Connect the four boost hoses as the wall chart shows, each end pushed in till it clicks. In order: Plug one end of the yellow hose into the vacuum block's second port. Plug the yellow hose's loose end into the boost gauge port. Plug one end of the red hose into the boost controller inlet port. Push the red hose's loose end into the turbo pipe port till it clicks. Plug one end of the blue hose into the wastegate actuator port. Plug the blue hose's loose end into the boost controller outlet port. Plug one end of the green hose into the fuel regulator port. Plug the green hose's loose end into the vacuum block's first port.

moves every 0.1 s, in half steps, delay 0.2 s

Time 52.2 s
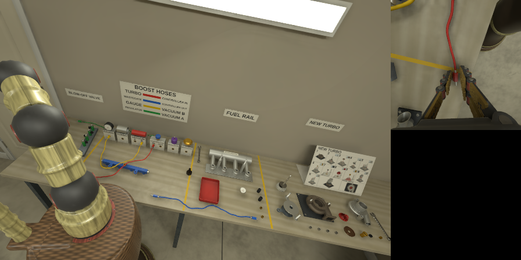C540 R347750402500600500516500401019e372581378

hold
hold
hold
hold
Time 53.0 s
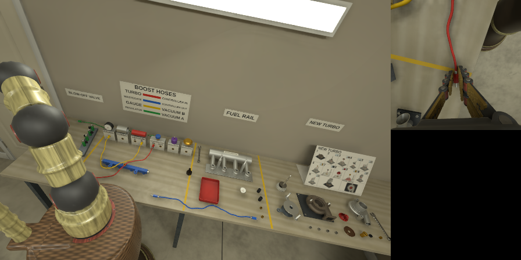C540 R347751401500600500516500401012e372582378

hold
R508472500500502500500
R517444505500504500500
R534418513500514500500
R555406521500526500500
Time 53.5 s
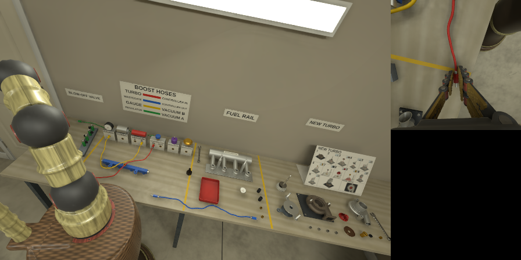C540 R348747402500600500515500401012e373580377

R565402533499536499500
R570410545499544499500
R569432567500554497500
R568456585500562497500
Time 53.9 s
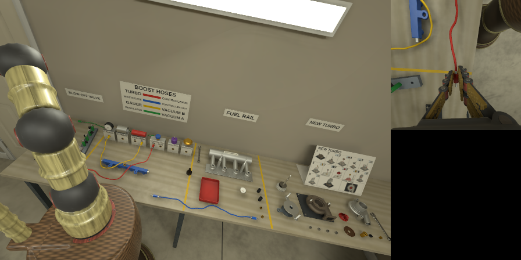C540 R359727408499600500494500400012e387565373

R563478597500566497500
R562492598500568497500
R560496600501568499500
R560498600503568500500
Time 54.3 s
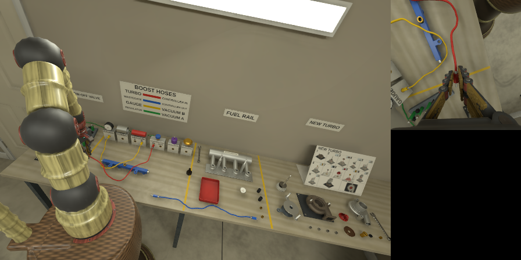C540 R373720426499600499450499414012e398561376

R560498600503566500500
R559498598501566499500
R558500600501568499500
R555510597501566499500
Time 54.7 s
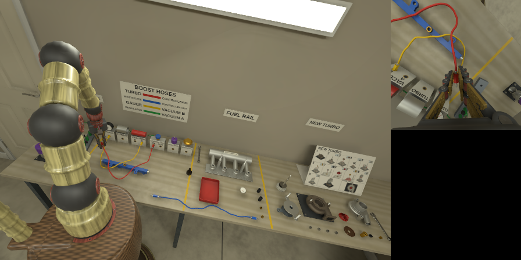C540 R386720448499600500414499449012e405565387

R544542582501560499500
R531574564503554500500
R517588543504540498500
R510580528504524498500
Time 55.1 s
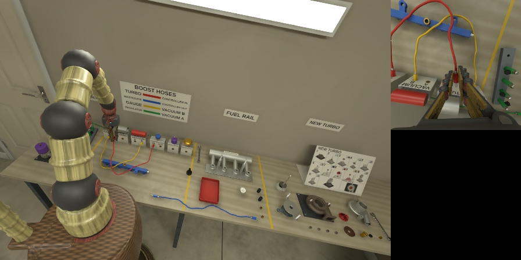C540 R396726468500600499400500493012e410574400

R505558518503512500500
R503536511
R503516506
hold
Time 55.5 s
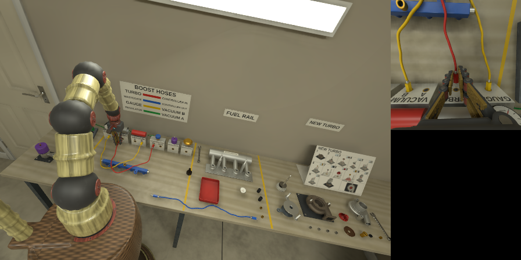C540 R397741474500600500401500510012e410587410

hold
R501496499
hold
hold
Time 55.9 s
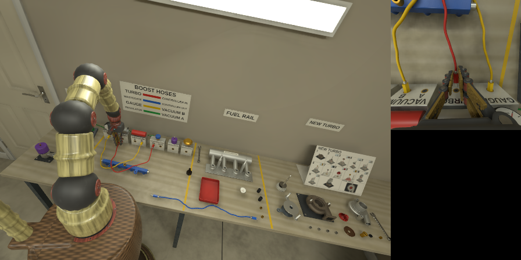C540 R398743475500600501400500510012e410590411

R501498499
hold
R501496499
hold
R501496499
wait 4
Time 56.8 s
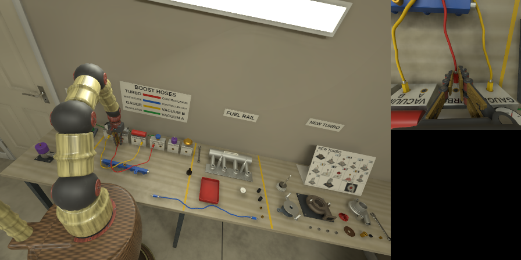C540 R397743475500600501400500510012e410590411

hold
R503498506
R506498511
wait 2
R501496499
hold
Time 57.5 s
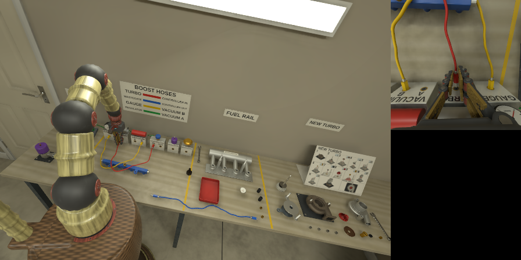C540 R398743477500600500400500510012e410591412

hold
hold
R501496501
R503496506
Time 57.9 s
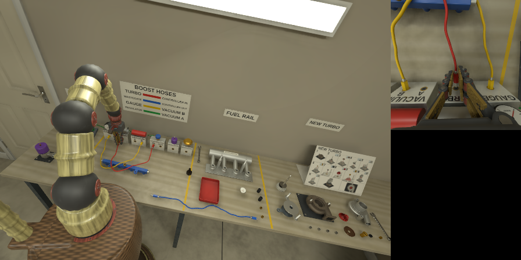C540 R398743477500600501400500510012e410591412

R503496508
R505498510
R503496508
R503494508
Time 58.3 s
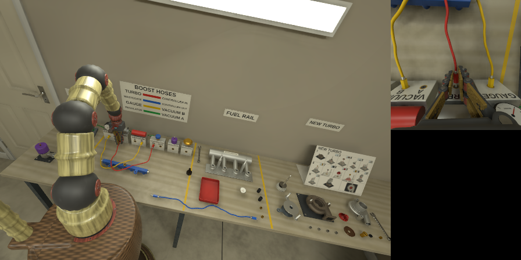C540 R398743479500600500400500510012e410591413

hold
hold
R502496507
R502496513500500500500
R504492523503498500500
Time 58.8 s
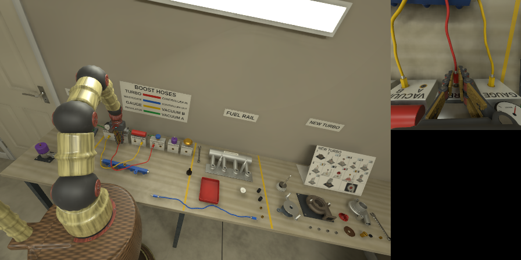C540 R398743479500600500400500510012e411592414

R507488534508496500500
R507486539
R507482545511498500500
R508478553514498499500
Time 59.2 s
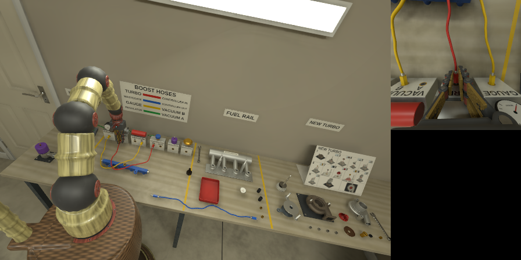C540 R398743481501600499400501509012e411594415

R508476559517498499500
R506476555
R508474556510500501500
hold
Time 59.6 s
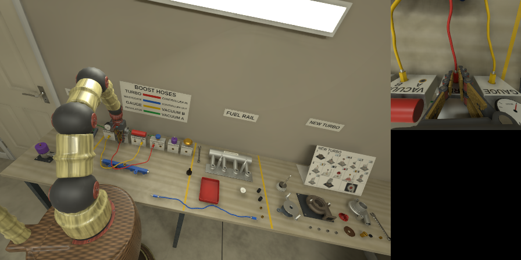C540 R399743483501600502400501506012e411595415

hold
R506478549
R506480541507502501500
R504482534
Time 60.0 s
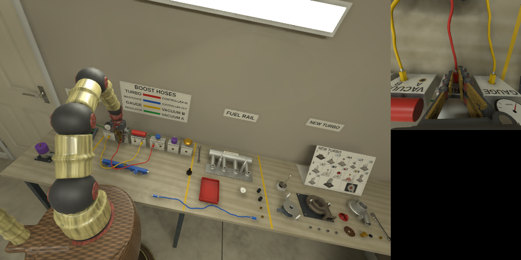C540 R399743483501600503400501505012e411595415

R504486525504502501500
R503488517503502500500
R503490511
R503494503500500500500
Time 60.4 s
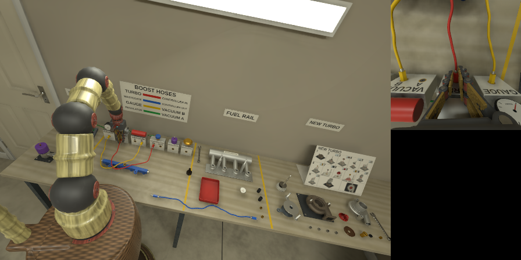C540 R399743483501600503400501505012e411594415

R501496496
hold
hold
R501496496500500500510
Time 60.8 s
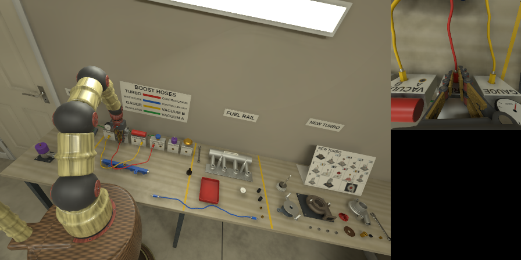C540 R399743483501600503400501505012e411593414

hold
hold
hold
hold
R501498496
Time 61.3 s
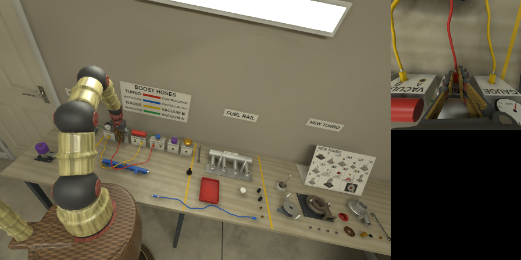C540 R399743483501600503400501506012e411593414

hold
hold
hold
hold
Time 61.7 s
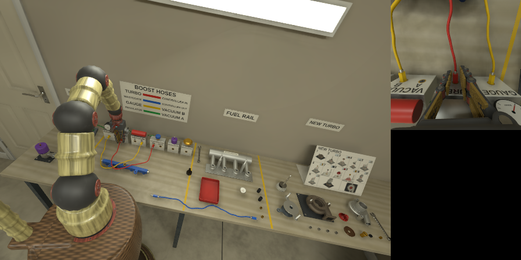C540 R398744482501600503400501505022e410593414

R503494497497506500500
R503492497496512502500
R503494497496510502500
R503496497499504501478
hold
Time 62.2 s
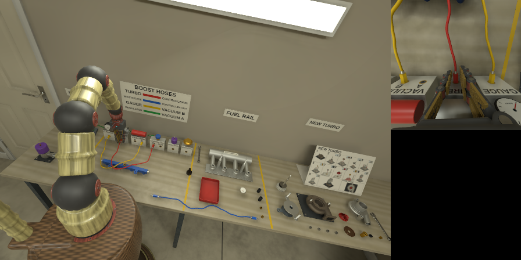C540 R399743482501600501400501510022e411593414

hold
hold
hold
hold
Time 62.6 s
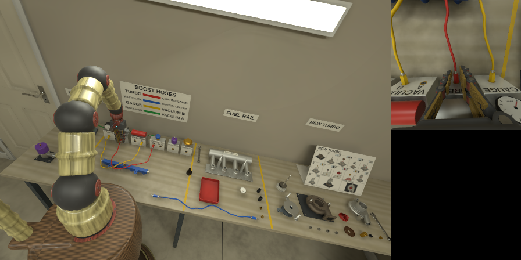C540 R399743482500600500401500512020e411593414

hold
hold
hold
hold
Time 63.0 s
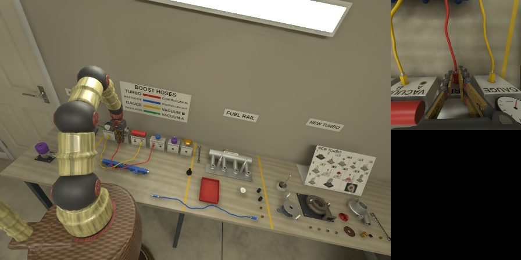C540 R399743482500600500401500511013e411593414

hold
hold
hold
hold
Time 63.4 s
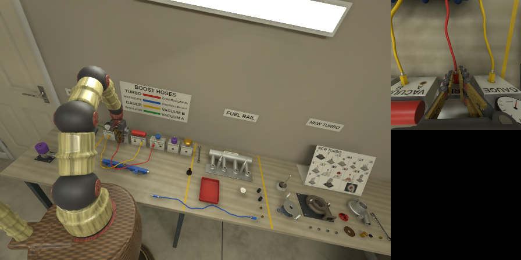C540 R399743482500600500401500511012e411593414

hold
R505492510503498500500
R508488521506498500500
R508484532510498498500
R509480544513498498500
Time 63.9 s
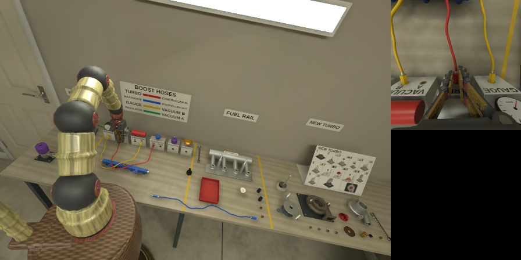C540 R399743482500600500401500510012e411593414

R509478552513498498500
R511474559515498498500
R511472559514498499500
R511472562
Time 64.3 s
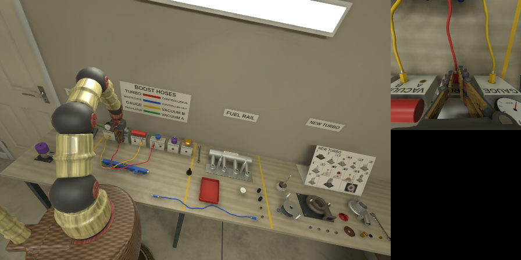C540 R399743482501600501400501508012e411594415

hold
hold
R504500504500500500500
hold
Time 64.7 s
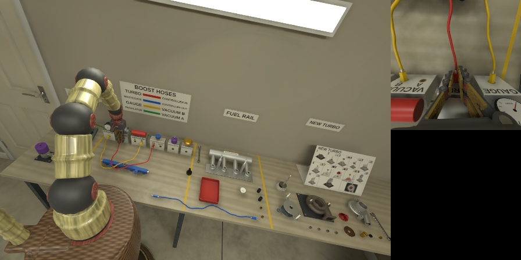C540 R399743483501600502400501507012e411595415

hold
hold
hold
R504498504
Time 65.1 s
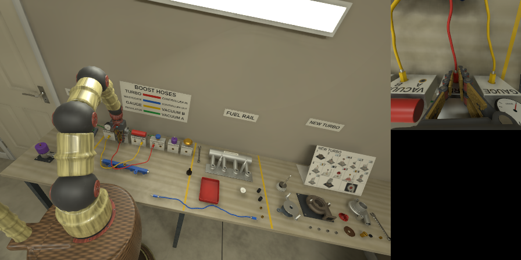C540 R399743483501600502400501506012e411593415

hold
R501496501
hold
R501496499
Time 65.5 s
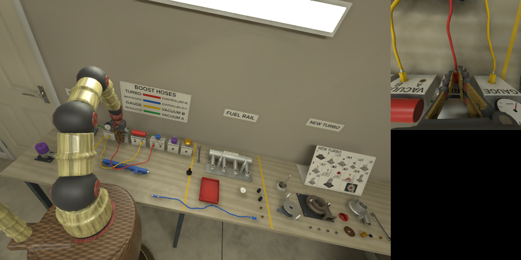C540 R399743483501600502400501507012e411593415

hold
R501496496
hold
R500496494
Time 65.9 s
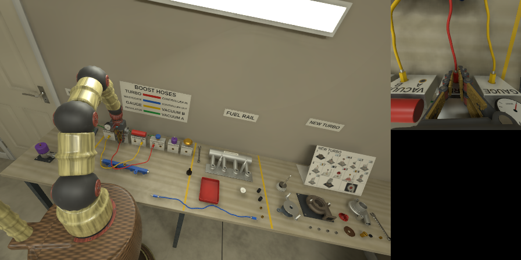C540 R399743483501600502400501507012e411593414

hold
hold
R500496494500500500518
hold
hold
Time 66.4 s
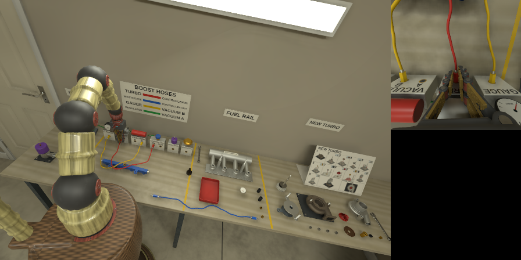C540 R399743483502600502400501507012e410593414

hold
hold
hold
hold
hold
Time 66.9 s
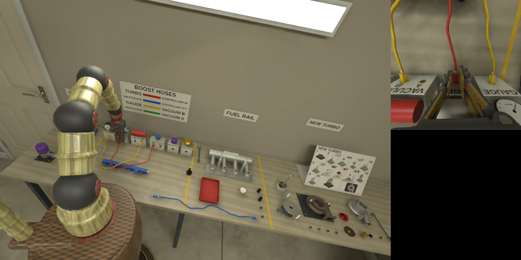C540 R398743482502600502400501507021e410593414

R503490494499500501504
R501472484
R499446472501494501500
R497418462501482501500
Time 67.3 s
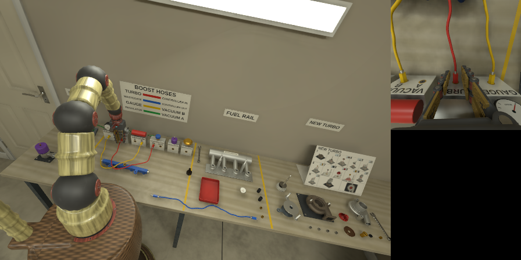C540 R398743482501600502400501507033e410592414

R504404452500470500500
R525412438499462499500
R549436423497458500500
R573468415497460500500
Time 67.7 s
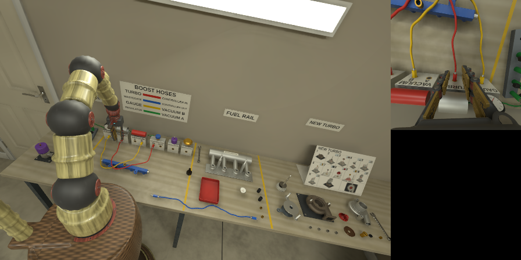C540 R398728474500600503400501495034e411578404

R587490412497464500500
R589498410499466499500
R587498409499466499500
R587498406499466499500
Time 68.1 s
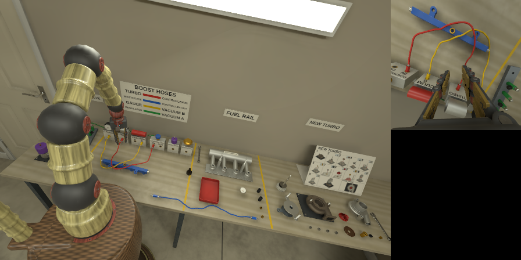C540 R412720457499600502406500466034e419566392

R588498407499468499500
R588498407497468497500
R590498409497468497500
R590498409499466499500
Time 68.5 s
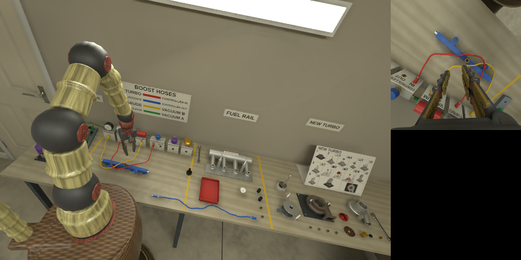C540 R430720437499600502418500443034e429560382

R589498410499466499500
R587498409497468497500
R588498407497468497500
R588498407498466496500
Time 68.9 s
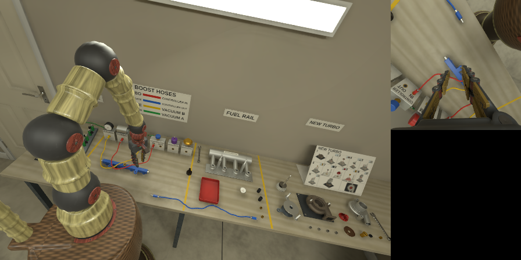C540 R449719417498600502435500424034e439556372

R587500409498466496500
R584506409497466497500
R576522418497464497500
R553554446498466496500
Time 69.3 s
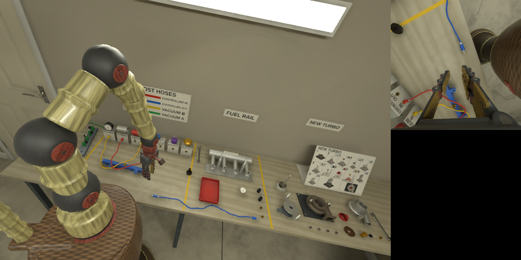C540 R468720398499600501455500410034e449554362

R527572471498470496500
R510562490497480497500
R503540497499488499500
R497518497500494497500
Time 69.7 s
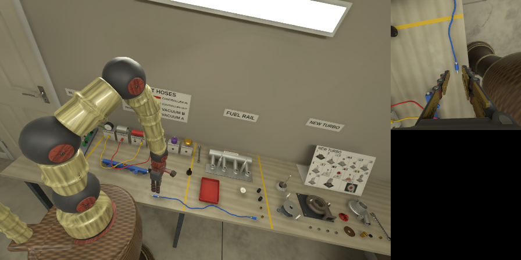C540 R480730385499600500479500402034e461561362

hold
R498496496
hold
hold
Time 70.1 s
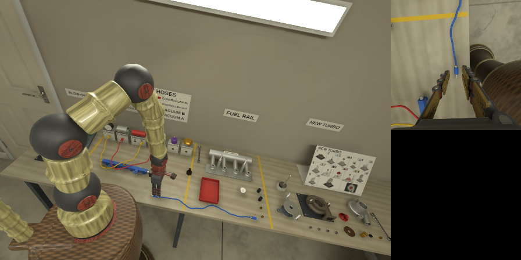C540 R480736385500600499484499401034e464565366

hold
hold
hold
hold
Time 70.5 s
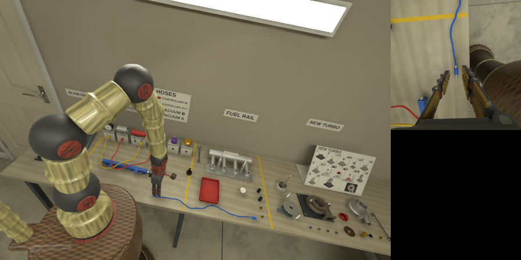C540 R480736385500600499484499401034e464565366

hold
hold
R497496497
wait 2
R496518499500500500490
R494540497500498500500
R494552497
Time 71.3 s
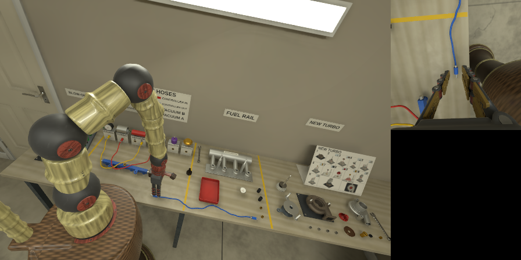C540 R480736385500600499484499401034e464565366

R496550499
R497540497
R498528496503498500475
R497512497
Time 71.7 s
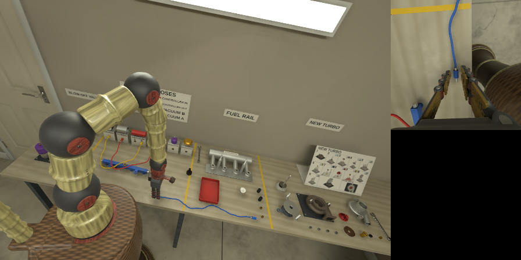C540 R479746385500600499485499401024e468574372

R499502499
hold
hold
hold
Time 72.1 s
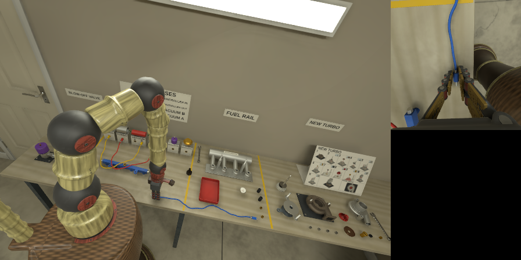C540 R479750385500600500486500401015e471578375

hold
hold
hold
hold
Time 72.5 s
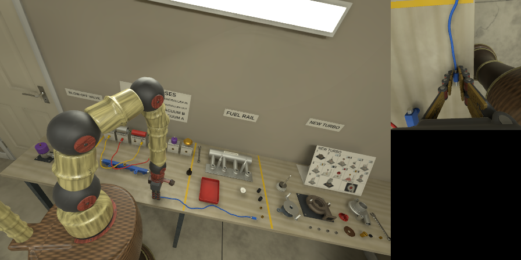C540 R479750385500600500486500401014e471578375

hold
hold
hold
R497468497503508500500
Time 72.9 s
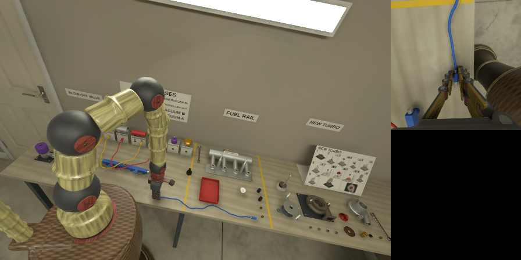C540 R479750385500600500486500401013e471578375

R497434500503518500500
R489402509506530500500
R477392522507538498500e424418438
R455416548507542498500e421444468
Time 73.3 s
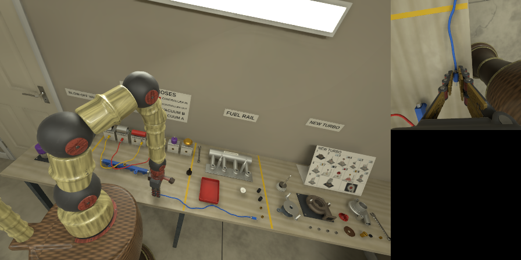C540 R479741386500600502477502403013e467572370

R435450573507542498500
R434478594507540498500e445492530
R443494603507540498500
R469498607507542498500
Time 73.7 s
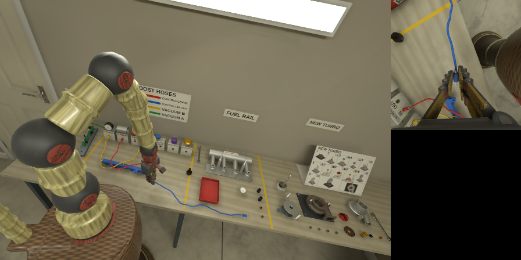C540 R469726398505600506448508415013e451558364

R506498612510546495500
R544502612508546494500
R573502606508544494500
R593500597507542493500
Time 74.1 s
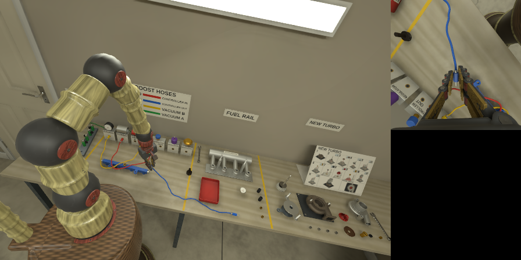C540 R466726422511599508424514436013e443563371

R601498588505540491500
R609496577505540491500
R614496562504542490500
R621500549504544490500
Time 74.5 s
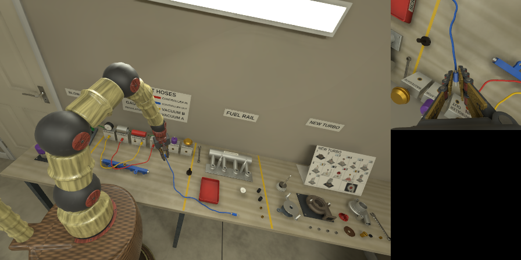C540 R483727441517598507410518460013e450572381

R620510538502546489500
R596534532502544489500
R549562532502536489500
R514570526501524490500
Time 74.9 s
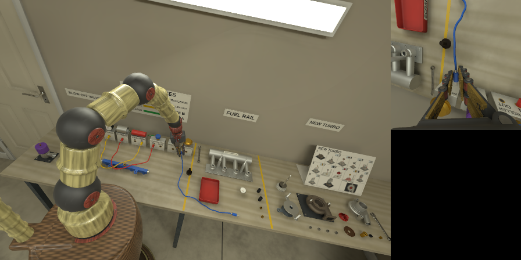C540 R511729454525597501403525495013e461582389

R499552521500512494500
R498528514
hold
hold
